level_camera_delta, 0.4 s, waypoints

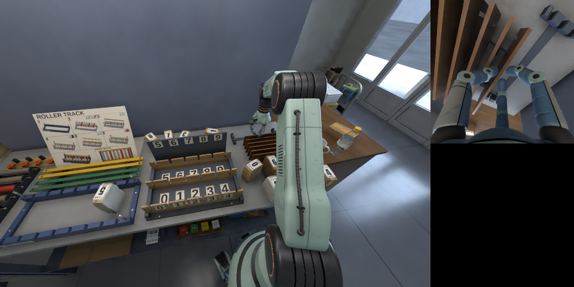R 254 584 618, 2 100 -9, -16 9 98, 19, tips 0 -17 147, 15 9 147, -15 9 147. Base. Head -30 47. Camera 1528, 0 74 68, 100 0 0

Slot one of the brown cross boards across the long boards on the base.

R500511499500500500499t500501499i500499499m500500500 B500500500 E500500
